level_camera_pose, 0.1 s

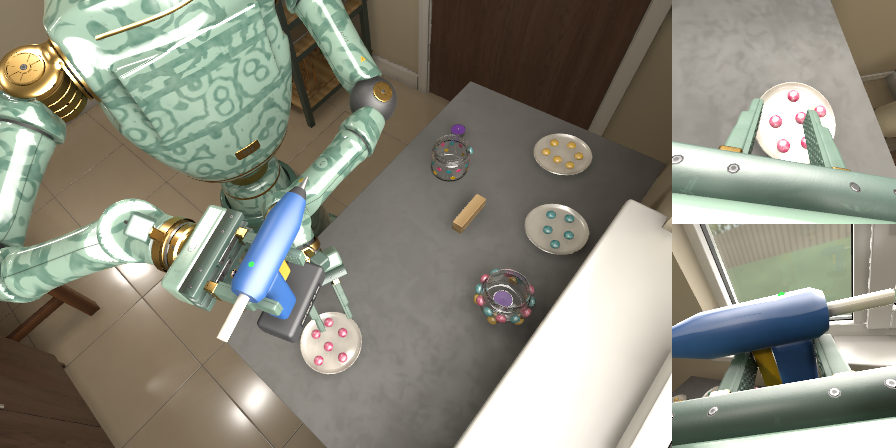R -127 417 191, 93 0 -38, -38 0 -93, 51. L -124 751 261, 29 71 -64, -91 0 -41, 44. Base. Camera 1625, -13 84 52, 99 16 0
R468604298593500462462500407051 L469688315529571436409500459044 B500500500

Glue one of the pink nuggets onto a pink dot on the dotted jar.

R468604298593500462462500407050 L469688315528571436408500460044
